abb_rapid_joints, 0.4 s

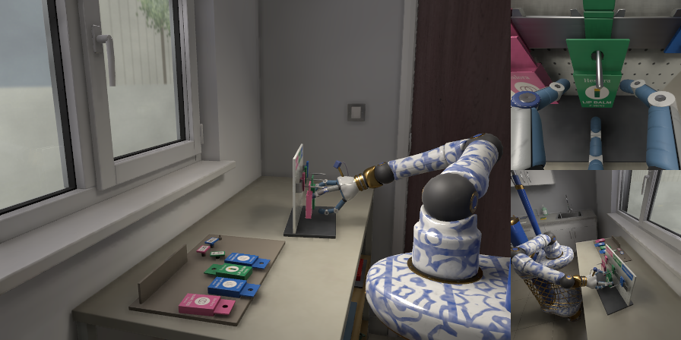R joints 116 77 69 97 1 29 28, 438 -434 937, 91 13 -40, -7 -89 -46, 80, tips 0 -51 147, 42 24 147, -39 22 146. Torso joints 528. Base. Camera 174 983 1351, 32 -92 -21, -95 -33 -2
MoveAbsJ [115.9,77.3,69.4,96.7,0.7,29.4,27.8], vmax, fine, tool0;
g_MoveTo 80.3;
Set_thumb [0.0,-51.3,147.4];
Set_index [42.2,24.3,147.2];
Set_middle [-38.5,22.2,146.5];
Set_torso [528.2];
Set_base [0.0,0.0,0.0];

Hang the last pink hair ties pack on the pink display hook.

g_MoveTo 76.8;
Set_thumb [0.0,-47.7,147.2];
Set_index [40.9,23.5,147.2];
Set_middle [-38.7,22.4,146.5];
Set_base [-0.2,-0.2,0.0];
